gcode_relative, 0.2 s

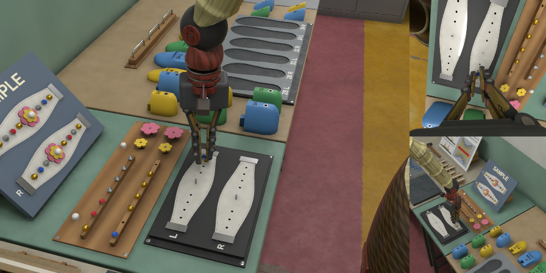R 532 -166 58, 0 0 -100, 96 27 0, 9. Camera 362 523 651, 19 -77 -62, -97 -23 0

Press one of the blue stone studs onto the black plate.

G91 G1 X-0.1 Y-0.1 Z-7.7 A0.0 B0.0 C0.0 S0.4
